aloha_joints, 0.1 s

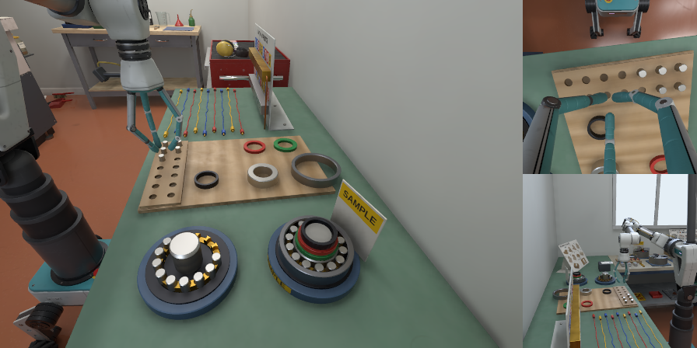R joints 123 34 -105 132 108 -77 33, 435 -45 956, 1 0 -100, 51 86 0, 19, tips 0 -11 200, 10 5 199, -23 13 200. Torso joints 285. Base. Camera 657 -576 1270, 5 80 -60, 100 -4 3
[2.145, 0.594, -1.828, 2.300, 1.881, -1.339, 0.577, 0.11, 0.000, -0.011, 0.200, 0.010, 0.005, 0.199, -0.023, 0.013, 0.200, 0.285, 0.000, 0.000, 0.000]

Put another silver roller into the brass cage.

[2.100, 0.457, -1.811, 2.317, 1.843, -1.287, 0.688, 0.11, 0.000, -0.012, 0.199, 0.009, 0.005, 0.199, -0.023, 0.013, 0.200, 0.285, 0.000, 0.000, 0.000]
